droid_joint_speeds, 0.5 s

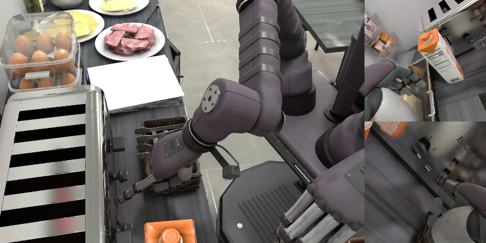R joints -41 46 11 82 -54 74 82, 569 140 57, -18 -14 -97, 95 -27 -14, 0, tips 27 84 92, 27 159 111, 6 32 67, -9 29 61, -19 24 63. L joints 5 -14 2 101 -17 55 -5, 470 400 226, 0 0 -100, -100 0 0, 114, tips 15 24 137, 21 -109 141, 4 -109 141, -13 -110 136, -28 -111 118. Torso joints 402. Camera 771 577 710, -31 -65 -70, -90 43 0

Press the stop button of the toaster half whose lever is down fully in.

[0.01, 0.02, 0.00, -0.03, 0.00, 0.00, -0.03, 1.00, 0.002, 0.002, 0.008, 0.005, 0.011, -0.016, 0.000, 0.000, 0.000, 0.000, 0.000, 0.000, -0.002, 0.012, -0.011, 0.00, 0.00, 0.00, 0.00, 0.00, 0.00, 0.00, 0.00, 0.000, 0.000, 0.000, 0.000, 0.000, 0.000, 0.000, 0.000, 0.000, 0.000, 0.000, 0.000, 0.000, 0.000, 0.000, 0.000]
